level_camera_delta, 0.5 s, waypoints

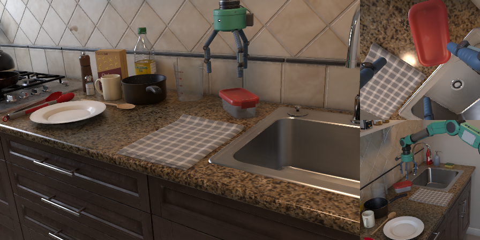R 148 261 1192, 1 100 0, 72 -1 69, 128. Camera 416, -2 33 95, 100 6 0

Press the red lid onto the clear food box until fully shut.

R497498497499500501500
